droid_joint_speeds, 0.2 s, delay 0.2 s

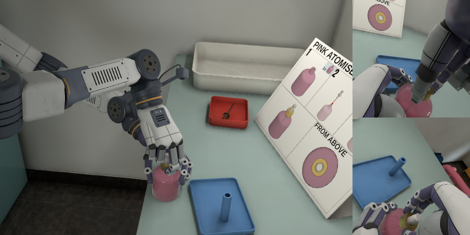R joints 83 -8 -95 48 -126 95 -69, 668 19 890, 0 1 -100, 60 -80 -1, 20, tips 13 30 124, 25 64 125, 6 65 124, -10 43 56, -22 42 51. L joints 36 24 -45 80 57 -26 54, 667 17 847, 11 -87 -47, -99 -13 0, 57, tips 16 -12 124, 24 -84 125, 6 -85 125, -10 -43 56, -22 -42 51. Torso joints 669. Camera 729 -658 1449, -6 84 -54, 100 9 4

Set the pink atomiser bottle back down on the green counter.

[-0.01, -0.04, -0.01, -0.06, 0.00, -0.01, -0.02, 0.95, 0.005, -0.015, 0.010, 0.000, 0.009, 0.000, 0.004, 0.006, 0.005, 0.000, 0.000, 0.000, 0.000, 0.000, 0.000, 0.00, 0.02, -0.01, -0.01, 0.05, 0.02, -0.03, 0.55, 0.004, 0.011, 0.005, 0.000, -0.009, 0.001, 0.004, -0.004, 0.005, 0.000, 0.000, 0.000, 0.000, 0.000, 0.000, 0.000]
